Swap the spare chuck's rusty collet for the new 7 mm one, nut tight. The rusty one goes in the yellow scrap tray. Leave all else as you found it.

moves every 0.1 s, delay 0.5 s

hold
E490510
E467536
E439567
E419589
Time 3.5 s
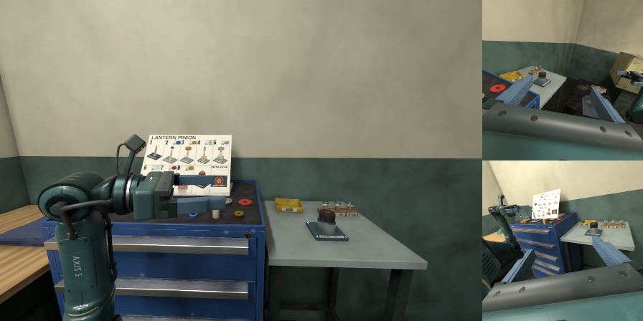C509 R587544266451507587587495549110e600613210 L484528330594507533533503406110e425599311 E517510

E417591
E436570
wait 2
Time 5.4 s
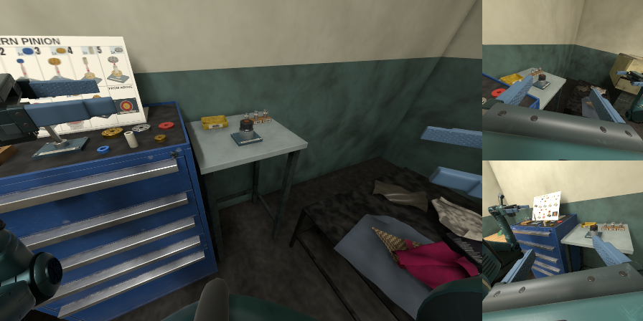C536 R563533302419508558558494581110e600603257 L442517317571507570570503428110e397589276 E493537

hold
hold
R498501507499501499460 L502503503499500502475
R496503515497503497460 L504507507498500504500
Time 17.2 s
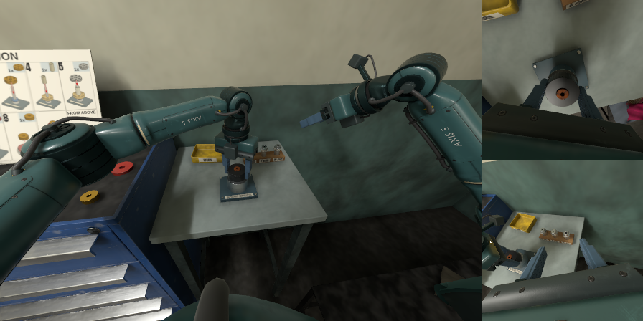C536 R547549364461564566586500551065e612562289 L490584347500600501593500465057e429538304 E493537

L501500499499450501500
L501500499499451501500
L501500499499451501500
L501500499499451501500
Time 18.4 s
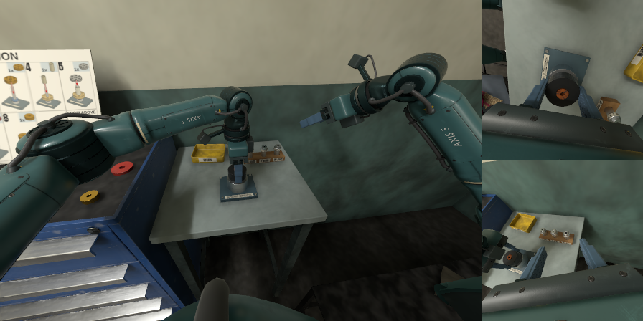C536 R547549364461564566586500551065e612562289 L490584347500600501481499598057e429537304 E493537

L501500499499509500510
L501500499499520500500
L500500500499535499500
L500500501500548499500
L499500501500554500500
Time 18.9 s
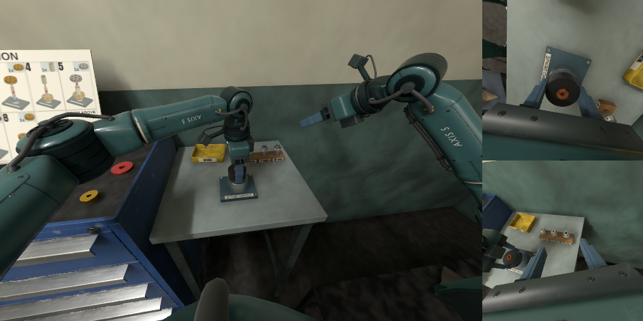C536 R547549364461564566586500551065e612562289 L490584347500600501477499597057e429537304 E493537

L500500500500555500500
L500500500500556500500
L500500500501556499500
L500500500501556499500
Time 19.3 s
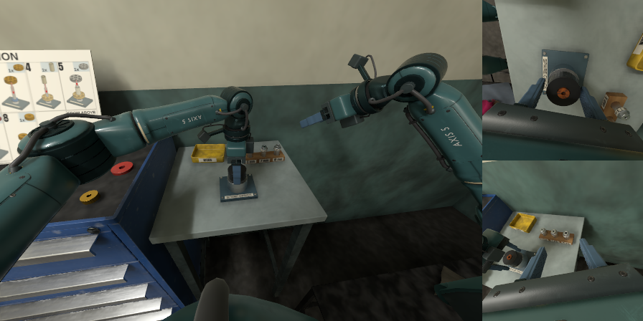C536 R547549364461564566586500551065e611562289 L490584347500600500506500600067e429537304 E493537

L500500500501556499500
L500500500500555500500
L500500500500555500500
L500500500500555499500
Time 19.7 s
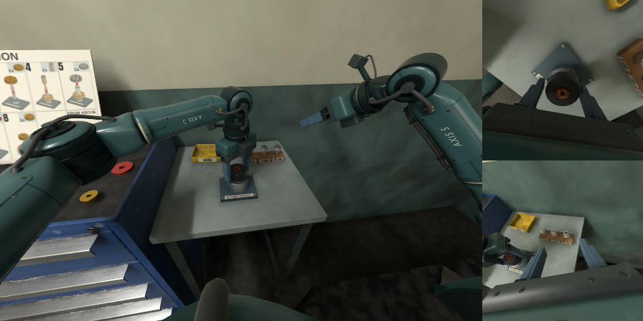C536 R547549364461564566586500551065e612562289 L490584347500600500577500564067e430537305 E493537

L500500500501556499500
L500500500501556500500
L500500500500556500500
L500500500500556500500
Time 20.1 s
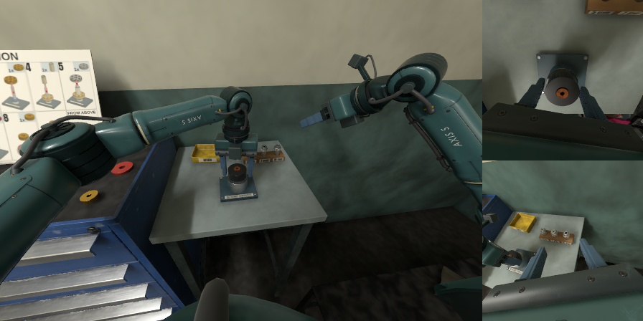C536 R547549364461564566586500551065e612562289 L490584347500600500599500486067e429538305 E493537

L500500500500555499500
L500500500500556499500
L500500500500555499500
L500500500501556500500
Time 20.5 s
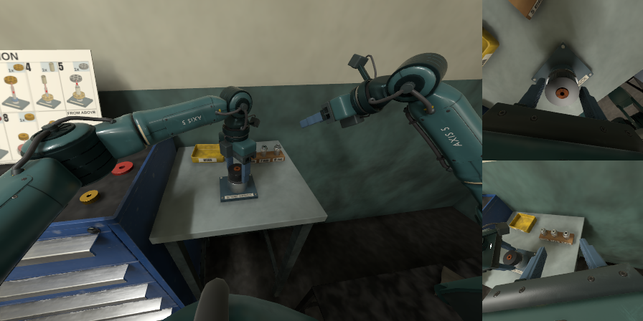C536 R547549364461564566586500551065e612562289 L490584347500600500564500423067e429538305 E493537

L500500500501555500500
L500500500500556500500
L500500500500556499500
L500500500500556499500
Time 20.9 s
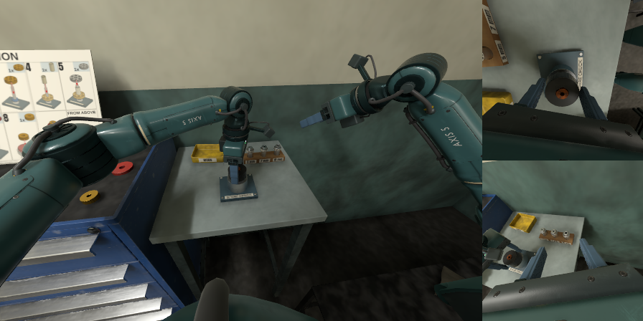C536 R547549364461564566586500551065e612562289 L490584347500600500476500403067e430538305 E493537

L500500501500556500500
L500500500501556500500
L500500500501553500500
L500499500500540500500
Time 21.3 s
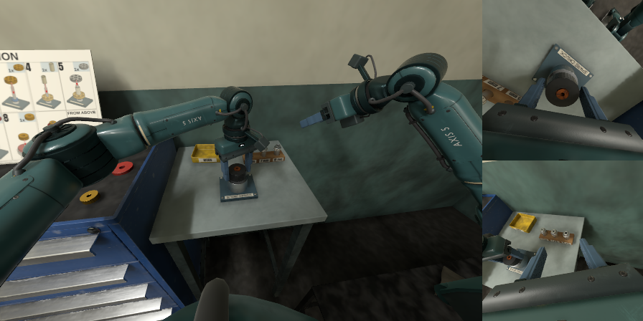C536 R547549364461564566586500551065e612562289 L490584347500600500412500452067e430539305 E493537

L500500500500524500460
L500500500500504500460
L500499500500486500460
L501499500500467500460
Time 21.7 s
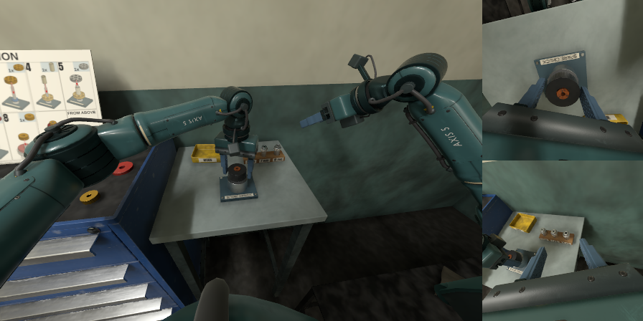C536 R547550364461564566586500551065e611562289 L490584347500600500406500534067e429539305 E493537

L501499500499452500490
L500499500499445500490
L500499500500444500490
L500499500500444500500
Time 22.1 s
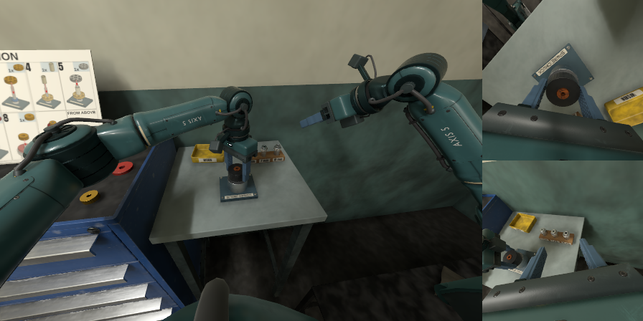C536 R547549364461564566586500551065e612562289 L490584347500600500425500566057e429539305 E493537

L500499500500444500500
L500499500499444501500
L500499500499444501500
L500499500499444501500
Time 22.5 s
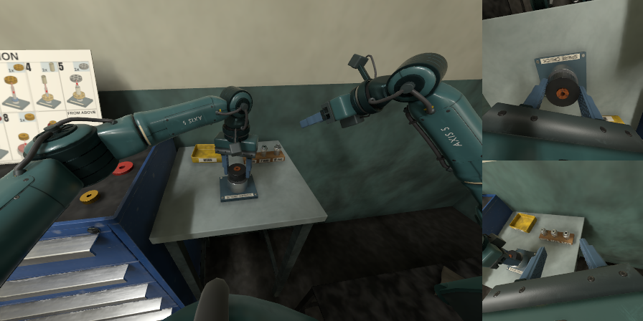C536 R547549364461564566586500551065e612562289 L490584347500600500400500509057e430539305 E493537

L500499499499444501500
L500500499499444501500
L500500499498444501500e502502500
L500500499498444500500
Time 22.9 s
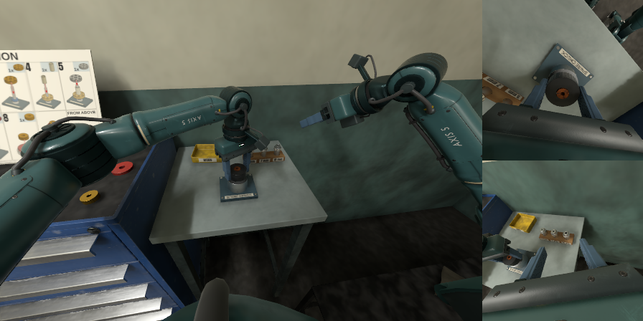C536 R547549364461564566586500551065e612562289 L490584347500600500427501432057e429538305 E493537

L500500499498445500500
L500500499498444500500
L500500499498444500500
L500500499498444500500
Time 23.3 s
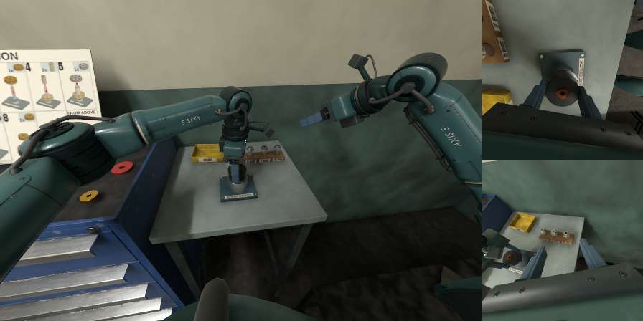C536 R547549364461564566586500551065e612562289 L490584347500600501501501400057e429538304 E493537

L501500499499445499500
L501500499499445499500
L501500499499444499500
L501500499499444499500
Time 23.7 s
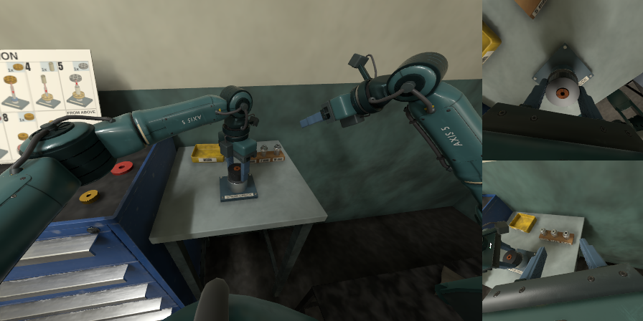C536 R547549364461564566586500551065e611562289 L490584347500600501575501434057e429538304 E493537

L500500499499444500500
L500500499499445500500
L500500499499445500500
L501500499499444500500e500502500
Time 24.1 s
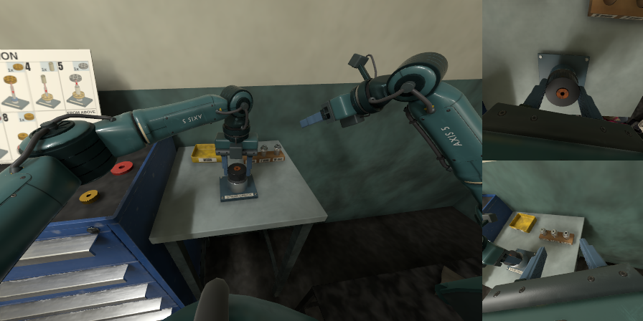C536 R547549364461564566586500551065e611562289 L490584347499600501600501500057e430537304 E493537

L501500499499447500500
L501500499499459500500
L500500499499474500500
L500500499499487500500
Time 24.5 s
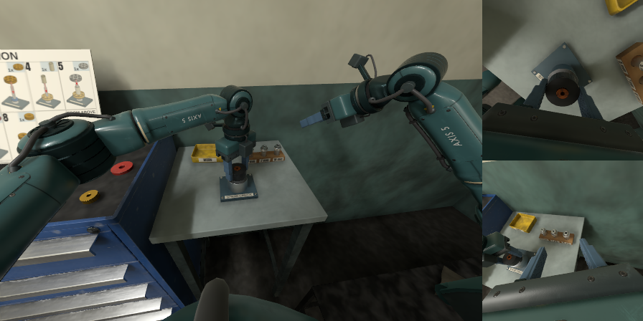C536 R547549364461564566586500551065e611562289 L490584347500600500559500581057e429537304 E493537

hold
hold
L501500499499509500510
L501500499499519500500
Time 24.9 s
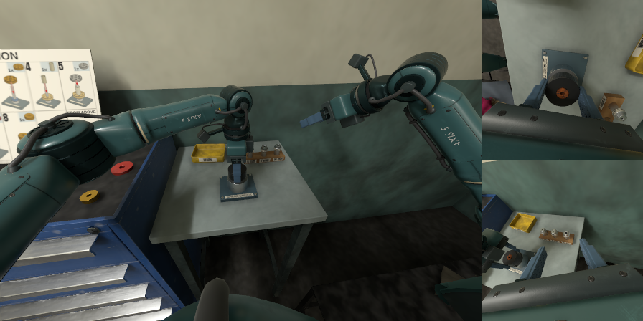C536 R547549364461564566586500551065e612562289 L490584347500600501489499599057e429537304 E493537

L500500500500534500500
L499500501500548500500
L499500501500555500500
L500500500500555499500
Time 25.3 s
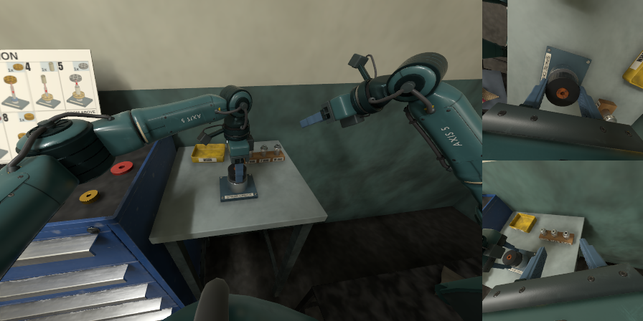C536 R547549364461564566586500551065e612562289 L490584347500600501477499597057e429537304 E493537

L500500500500555499500
L500500500501556499500
L500500500501557500500
L500500500501556500500
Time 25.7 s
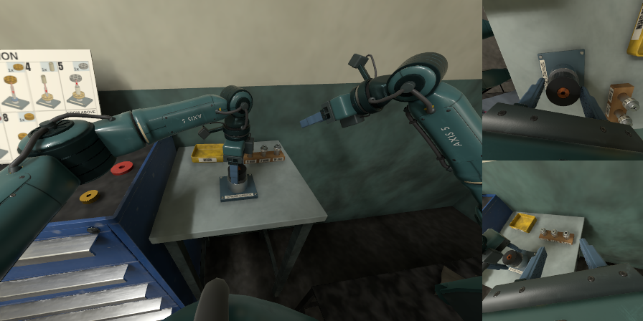C536 R547549364461564566586500551065e611562289 L490584347500600500515500599067e430537304 E493537

L500500500500556500500
L500500500500555499500
L500500500500556499500
L500500500501556499500
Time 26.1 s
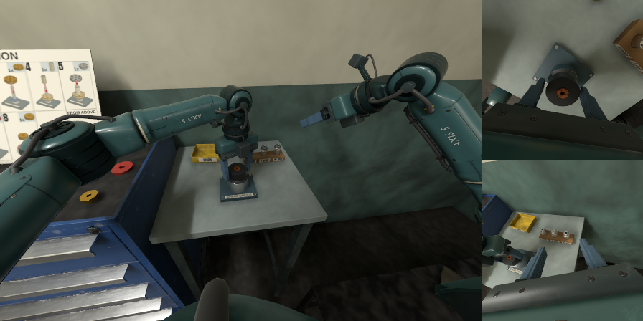C536 R547549364461564566586500551065e611562289 L490584347500600500588500547067e429537304 E493537

L500500500501556500500
L500500500500555500500
L500500500500555500500
L500500500500555499500
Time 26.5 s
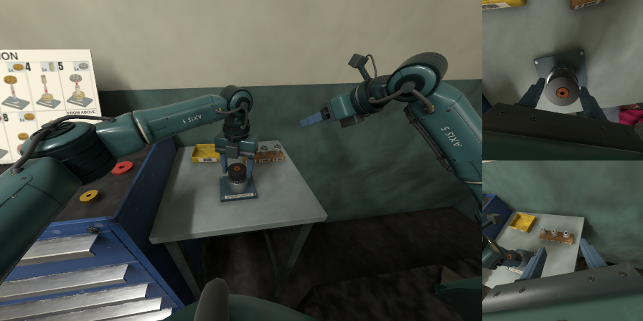C536 R547549364461564566586500551065e611562289 L490584347500600500597500475067e430538305 E493537

L500500500500555499500
L500500500500556500500
L500500500501556500500
L500500500501556499500
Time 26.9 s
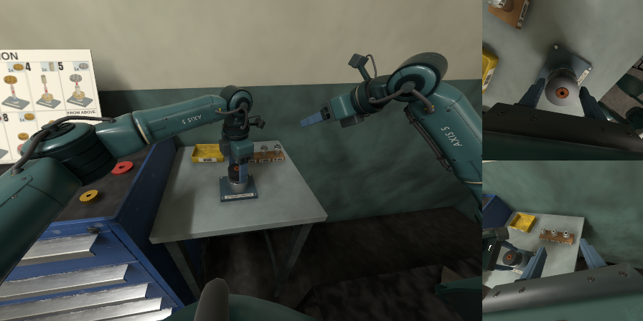C536 R547549364461564566586500551065e611562289 L490584347500600500537500407067e430538305 E493537

L500500500500555499500
L500500500500555500500
L501500500500556500500
L500500500501556500500
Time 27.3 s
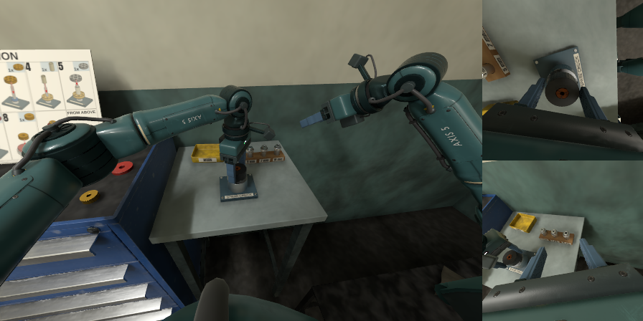C536 R547549364461564566586500551065e611562289 L490584347500600500456500410067e430538305 E493537

L500500500501555499500
L500500500500553500500
L500500500500541500500
L500499500500524500460
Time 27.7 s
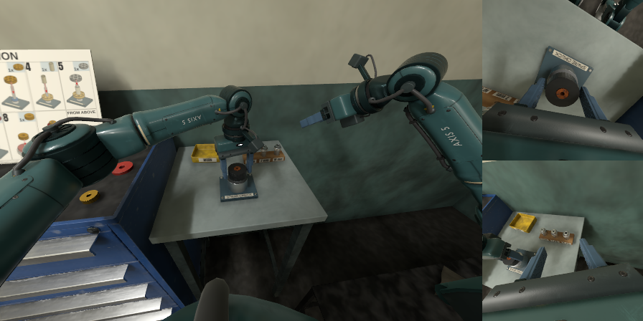C536 R547549364461564566586500551065e611562289 L490584347500600500404500471067e429539305 E493537

L500499500500504500460
L500499500500486500460
L501499500500467500490
L501499500500452500490
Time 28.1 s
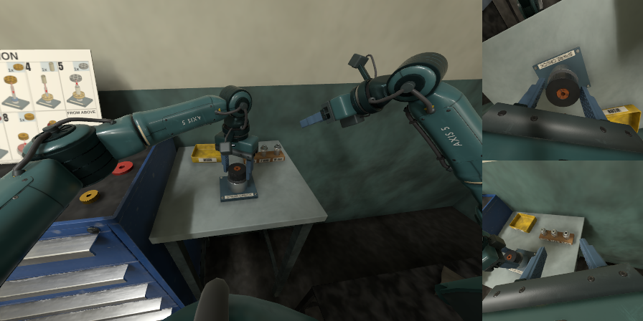C536 R547549364461564566586500551065e612562289 L490584347501600500409500542067e430539305 E493537

L501500500499445500490
L500500500499444500500
L500500500499444500500
L500500500499444501500
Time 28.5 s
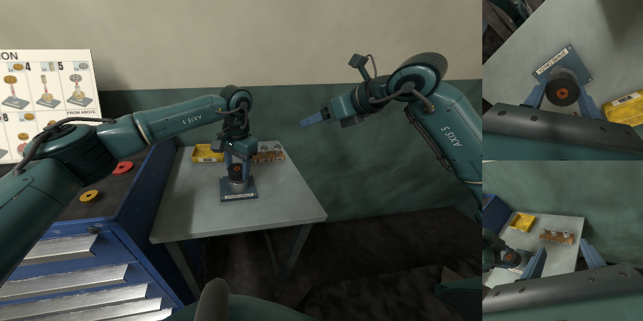C536 R547549364461564566586500551065e612562289 L490584347500600500420500560056e430539305 E493537

L500500500499444501500
L500500500500444501500
L500500500499444501500
L500500500499444501500
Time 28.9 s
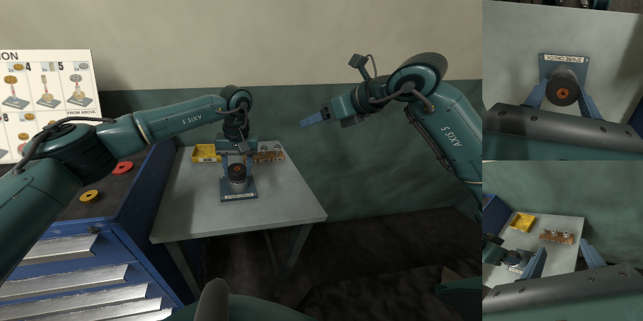C536 R547549364461564566586500551065e612562289 L490584347500600500401500488056e430538305 E493537

L500500500499444501500
L500500499499444501500
L500500499498444501500
L500500499498445500500e502504501
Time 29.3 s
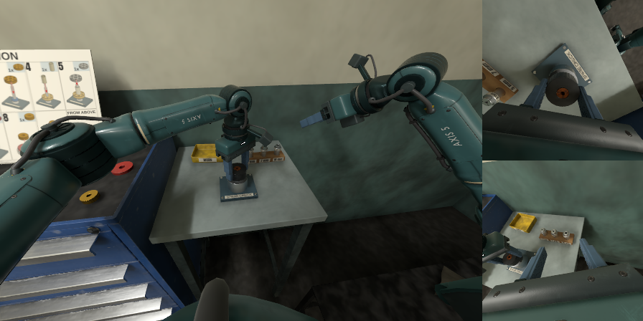C536 R547549364461564566586500551065e612562289 L490583347501600501442501419056e429538305 E493537

L500500499498444500500
L500500499498444500500
L500500499498444500500
L500500499499444500500
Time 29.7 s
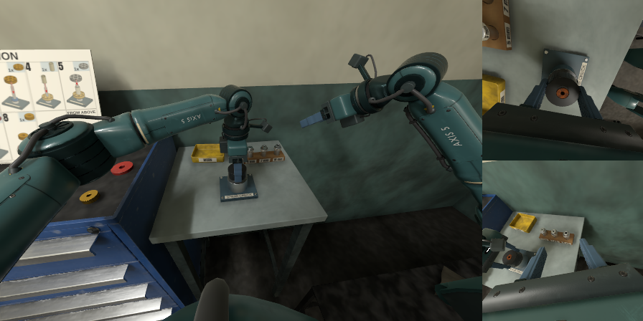C536 R547549364461564566586500551065e612562289 L490583347501600501512501401056e429537304 E493537

L500500499499444499500
L501500499499444499500
L501501499499444500500
L501501499499444500500
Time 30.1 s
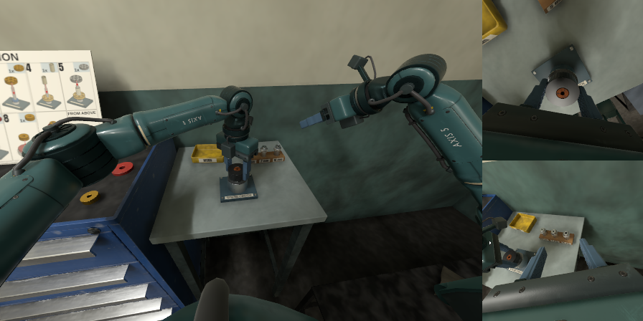C536 R547550364461564566586500551065e612562289 L490584347500600501587501450056e430538305 E493537

L501501499499444500500
L501501499499444500500
L501501499499444500500
L501501499499447500500
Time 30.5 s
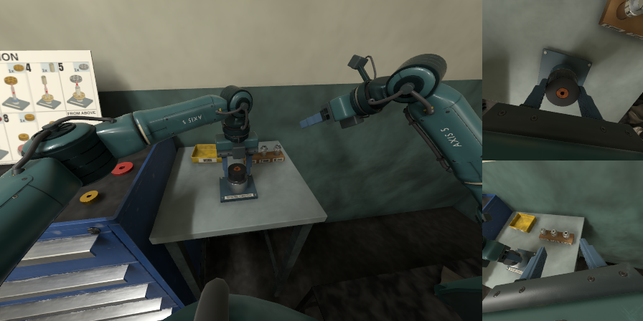C536 R547550364461564566586500551065e612562289 L490584347499600501598500521056e430538304 E493537

L501501499499460500500
L501500499499474500500
L501500499499488500500
L501500499499496500500
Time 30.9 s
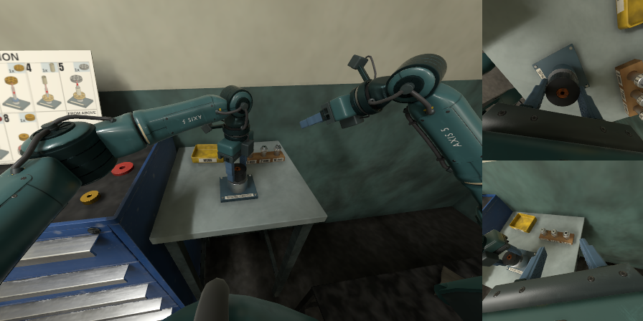C536 R547550364461564566586500551065e612562289 L490584347500600501541500591056e430538305 E493537

hold
hold
L501500499499509500510
L501500499499519500500
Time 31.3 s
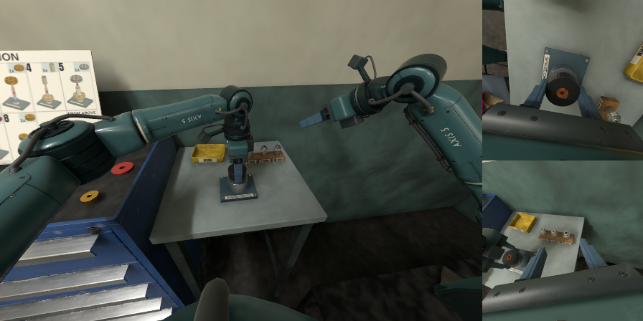C536 R547550364461564566586500551065e612562289 L490584347500600501481499598056e429537304 E493537

L500500500500535500500
L500500501500549499500
L500500500500555499500
L500500500500555500500
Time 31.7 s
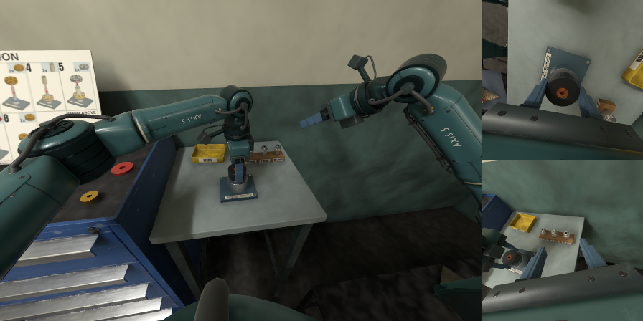C536 R547550364461564566586500551065e612562289 L490584347500600501477499597056e429537304 E493537

L500500500500556500500
L500500500500556500500
L500500500501556499500
L500500500501555499500
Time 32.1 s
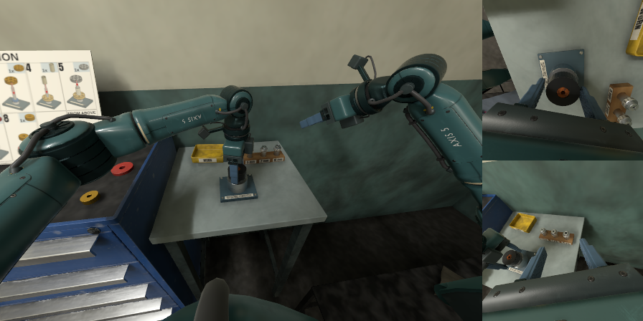C536 R547550364461564566586500551065e612562289 L490584347500600500526500597066e429537304 E493537

L500500500500555499500
L500500500500556500500
L500501500501556500500
L500500500501556499500
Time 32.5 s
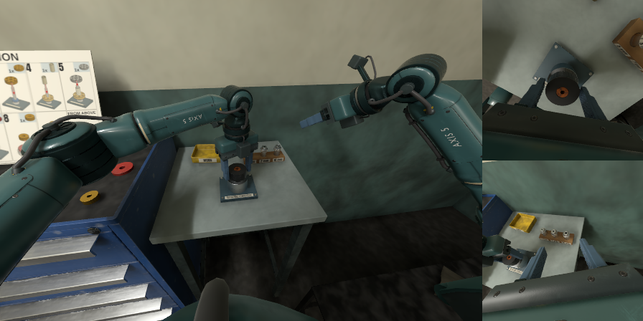C536 R547550364461564566586500551065e612562289 L490584347500600500589500546066e430538305 E493537

L500500500500555499500
L500500500500555500500
L500500500500556500500
L500500500500556500500
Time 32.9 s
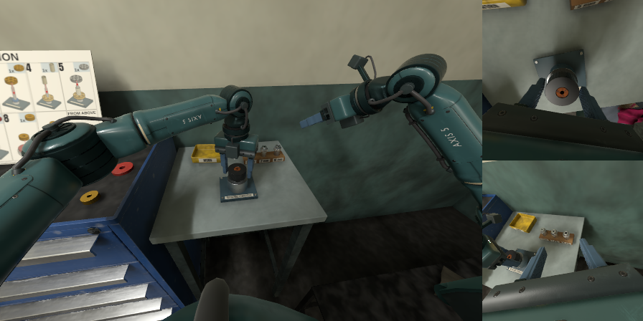C536 R547550364461564566586500551065e612562289 L490584347500600500594500466066e430538305 E493537

L500500500500556499500
L500500500501556499500
L500500500501556499500
L500500500500556500500
